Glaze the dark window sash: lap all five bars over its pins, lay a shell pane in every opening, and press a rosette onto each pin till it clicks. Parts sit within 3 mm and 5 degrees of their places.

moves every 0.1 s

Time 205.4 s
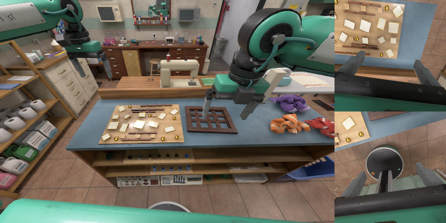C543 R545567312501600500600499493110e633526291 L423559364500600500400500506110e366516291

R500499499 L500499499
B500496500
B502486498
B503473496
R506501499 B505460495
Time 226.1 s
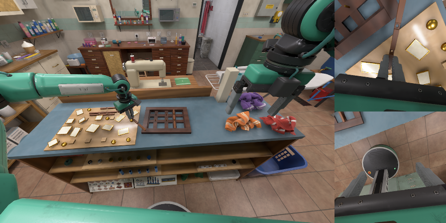C543 R560559309501600499600499493110e643529278 L449621363500600500428500430008e374543313

L551501521500521500500
L551502521501521499500
L551502521501520499500
L551503521501520499500
L551504521500521500500e553507523
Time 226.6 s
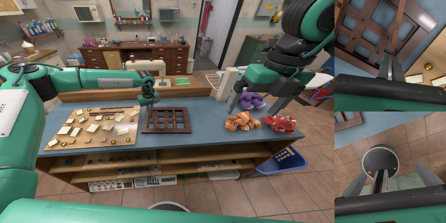C543 R560559309501600499600499493110e643529278 L476622375500600500408500461008e398546328

L546504519500521500500
L538504516501520500500
L528504512501517499500
L521504509501514499500
L514503506501509499500
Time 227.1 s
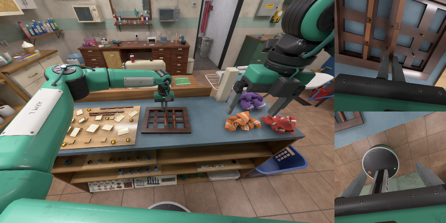C543 R560560309501600499600499493110e643529278 L495625383500600500400500494008e417550335

L508503502500505500500
L502501501500503500500
L500499500
hold
hold
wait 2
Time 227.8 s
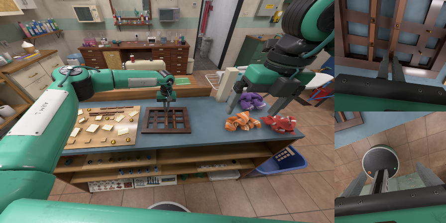C543 R560560309501600499600499493110e643529278 L497626384500600500400500499008e420551335

L498499499
L497499499
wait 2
R499499499
hold
L499501499
L499503499
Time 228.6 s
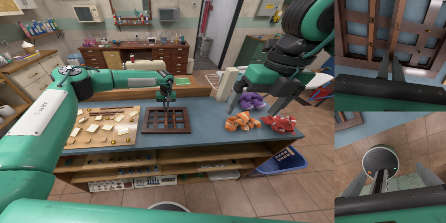C543 R560560309501600499600499493110e643529278 L497626384500600500400500499008e419551335

L499506499
L499507499
L500508499
L500508498
L499507498
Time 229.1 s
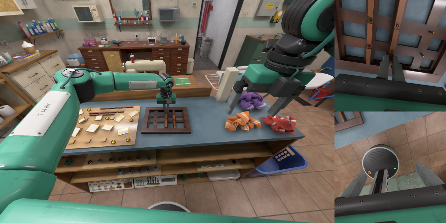C543 R560560309501600499600499493110e643529278 L497630384500600500400500499008e420553336

L499506499
L499504499
hold
hold
L499499499500500500510
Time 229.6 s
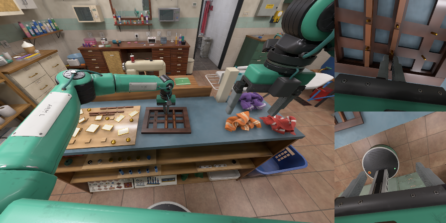C543 R560560309501600499600499493110e643529278 L497632384500600500400500499008e420554336

hold
hold
hold
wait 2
L499487499
L498476499500499500500
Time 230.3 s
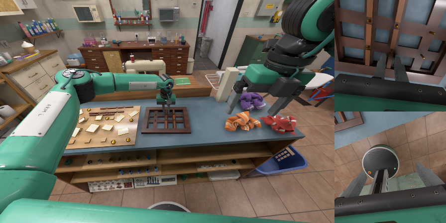C543 R560560309501600499600499493110e643529278 L497629384500600500400500499018e420553336

L492477499500496500500
L484486499500491500500
L472491500500485500500e481491495
L461491501500479500500
L450491501500473500500
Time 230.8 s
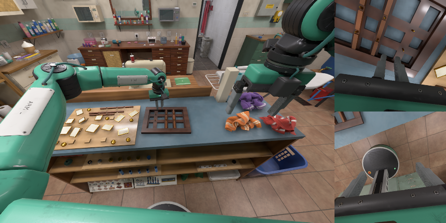C543 R560559309500600499600499493110e643529278 L484622384500600500403500474018e411547333

L443491500500469500500
L440494500500467500500
L440496500500467500500
L441498501500467500500e463497481
L441499501500467500500e466496480
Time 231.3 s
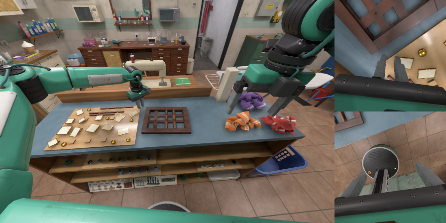C543 R560560309501600499600499493110e643529278 L454621385500600500435501424018e389545323

L441501501500467500500
L442503500499467500500
L448505500499467500500
L456505500500468500500
L466506500500472501500
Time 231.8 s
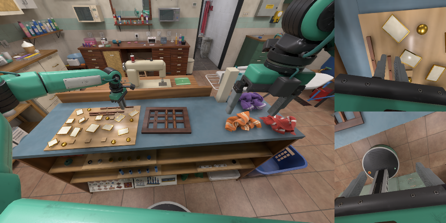C543 R560559309501600499600499493110e643529278 L427623385501600500488500401018e373546313

L475505500500478501500
L483505499500485501500
L490503499500491500500e499499499
L495502499
hold
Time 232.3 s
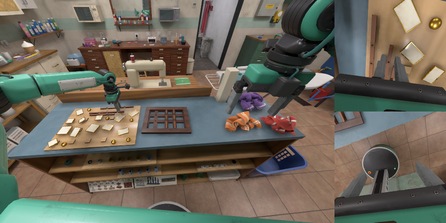C543 R560559309501600499600499493110e643529278 L420625385500600500508500400018e370546310

hold
L501498499
hold
hold
L501499499
L502498499
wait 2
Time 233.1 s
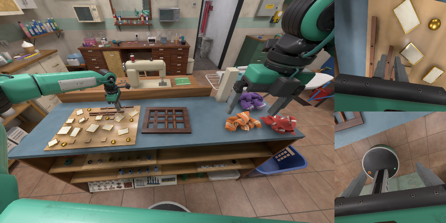C543 R560559309501600499600499493110e643529278 L421625385500600500508500400018e370546310

hold
L500506500
L499513500500499500500
L499515499
L500512499
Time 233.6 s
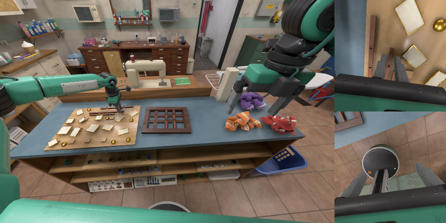C543 R560559309501600499600499493110e643529278 L421630385500600500509499400018e371548311

L500507499
L500503499
hold
hold
L500499499501500500482
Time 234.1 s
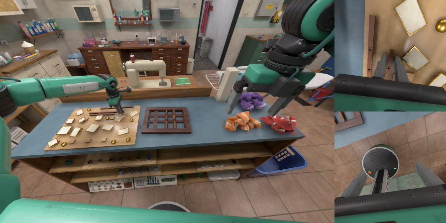C543 R560559309501600499600499493110e643529278 L421632386500600500509500400018e371549311

hold
L500499499500500500500
hold
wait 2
L500498500
L500496502
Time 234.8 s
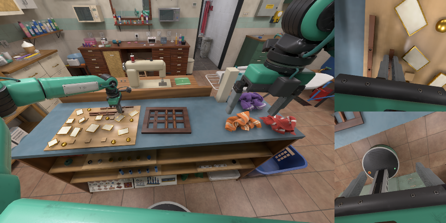C543 R560559309501600499600499493110e643529278 L420632386500600500509500400008e371549311

L500497505
L500499507
L500501505
L500501502500500500510
L499500500500500500509
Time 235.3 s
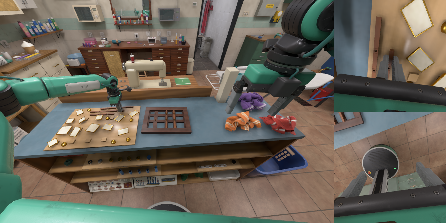C543 R560559309501600499600499493110e643529278 L420632388500600500508500400018e372550313

hold
L500499499
hold
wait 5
L500487499
L499477498
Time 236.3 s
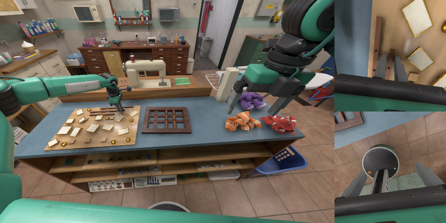C543 R560559309501600499600499493110e643529278 L420630388500600500508500400017e372549313

L494478497
L488487495
L478492493
L470494491
L462495488e482497481
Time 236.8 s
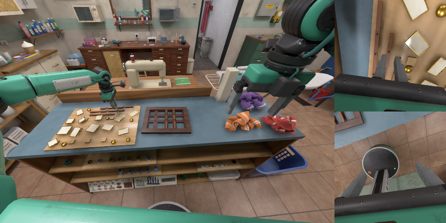C543 R560559309501600499600499493110e643529278 L412623386500600500509500400017e367547307

L456495486501501500500e479499477
L454497486
L455500486
L461502488
L468503490
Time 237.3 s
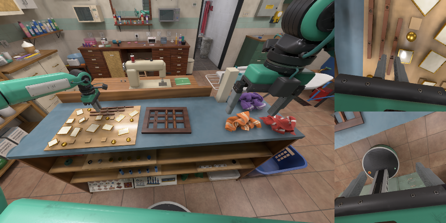C543 R560559309501600499600499493110e644529278 L389623380501600501508501400017e356549294

L478504493
L486503495
L493502497
hold
hold
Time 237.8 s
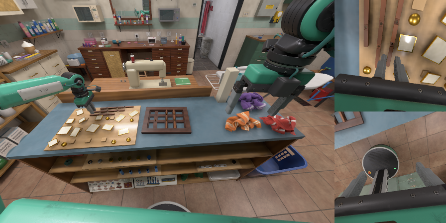C543 R560559309501600499600499493110e643529278 L382625378501600500508500400017e353550291

hold
hold
hold
L501498499
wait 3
L501507500
L501515500
L501517499
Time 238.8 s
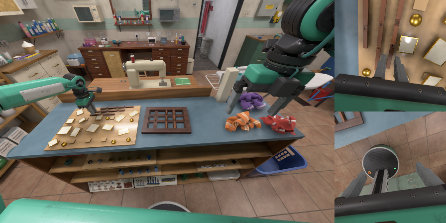C543 R560559309501600499600499493110e643529279 L382628378500600500508500400017e354551292

L501513499e504501507
L501507499
L501502499
hold
hold
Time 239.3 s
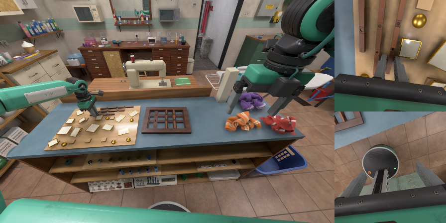C543 R560559309501600499600499493110e643529278 L383632378500600500508500400017e354551292

L500499499500501500483
hold
hold
hold
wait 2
L500487499
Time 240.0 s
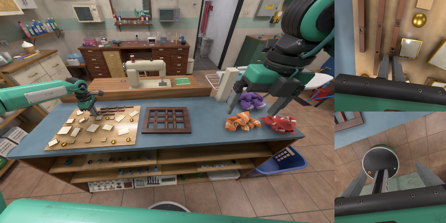C543 R560560309501600499600499493110e643529278 L383632378500600500507500400008e354552292

L502476498500499500500
L508477497500497500500
L515486496500494501500
L526491495500489501500
L537492493500485500500
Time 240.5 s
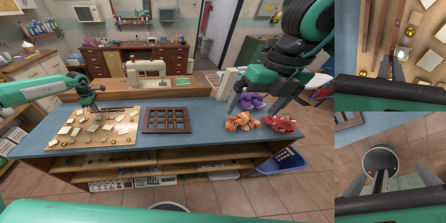C543 R560559309501600499600499493110e644529278 L391624376500600500519500402008e354549292

L548493490500481500500
L554493489500478500500e513490516
L557494488500477499500e517488520
L558495488500476499500
L558496489500476499500
